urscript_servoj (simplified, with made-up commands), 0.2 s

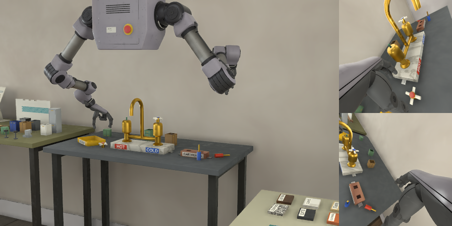R joints -8 38 133 45 -79 -4, 409 -305 358, 0 0 -100, 85 53 0, 96, tips 15 -12 123, 26 105 124, 5 106 125, -16 106 122, -40 102 103. L joints -15 40 91 74 -50 -60, 357 426 128, 3 -2 -100, -71 70 -3, 74, tips 15 -2 124, 25 -92 126, 5 -90 125, -11 -40 66, -27 -38 59. Torso joints 713. Base. Camera -1658 -1075 561, 88 46 -14, 46 -89 0
right: servoj([-0.1340, 0.6614, 2.3185, 0.7906, -1.3724, -0.0750])
right: rq_move(0)
right: set_thumb([0.015, -0.012, 0.123])
right: set_index([0.026, 0.105, 0.124])
right: set_middle([0.005, 0.106, 0.125])
right: set_ring([-0.016, 0.106, 0.122])
right: set_little([-0.040, 0.102, 0.103])
left: servoj([-0.2614, 0.6980, 1.5838, 1.2877, -0.8781, -1.0508])
left: rq_move(57)
left: set_thumb([0.015, -0.002, 0.124])
left: set_index([0.025, -0.092, 0.126])
left: set_middle([0.005, -0.090, 0.125])
left: set_ring([-0.011, -0.040, 0.066])
left: set_little([-0.027, -0.038, 0.059])
set_torso([0.713])
set_base([0.000, 0.000, 0.0000])

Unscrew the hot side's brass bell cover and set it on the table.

right: servoj([-0.1340, 0.6624, 2.3187, 0.7901, -1.3724, -0.0746])
left: servoj([-0.2582, 0.7870, 1.6752, 1.3663, -0.9912, -1.0884])
left: rq_move(80)
left: set_thumb([0.016, -0.010, 0.124])
left: set_index([0.025, -0.089, 0.126])
left: set_middle([0.005, -0.086, 0.125])
left: set_ring([-0.011, -0.040, 0.065])
